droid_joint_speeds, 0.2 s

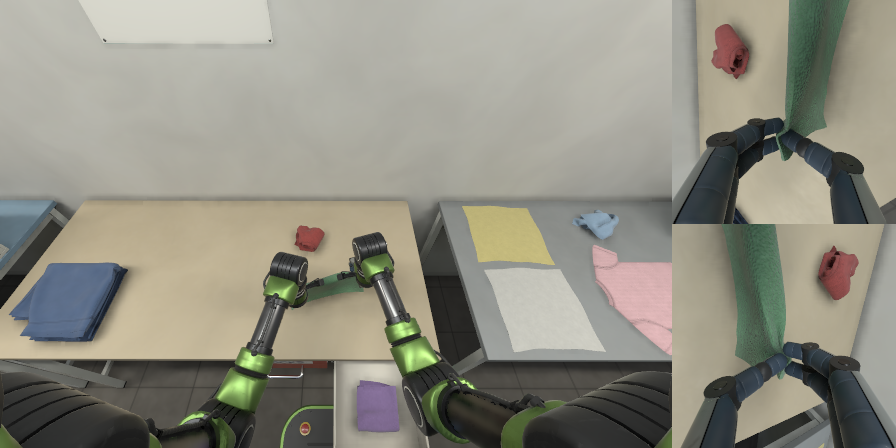R joints -18 9 91 1 -107 1, 560 -67 919, 51 16 -84, 81 24 54, 0, tips 0 -6 141, 12 7 144, -12 7 144. L joints -16 -1 103 4 -108 34, 501 134 919, 52 16 -84, -81 -23 -54, 0, tips 0 6 141, 12 -9 144, -12 -9 144. Torso joints 746. Base. Head 0 52. Camera 109 0 1745, 62 0 -78, 0 -100 0

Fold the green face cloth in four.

[-0.08, 0.16, -0.15, -0.05, 0.06, -0.43, 1.00, 0.000, 0.000, 0.000, 0.000, 0.000, 0.000, 0.000, 0.000, 0.000, 0.02, -0.19, 0.25, -0.01, 0.05, 0.46, 1.00, 0.000, 0.000, 0.000, 0.000, 0.000, 0.000, 0.000, 0.000, 0.000, 0.000, 0.000, 0.000, 0.00, 0.00, 0.00]
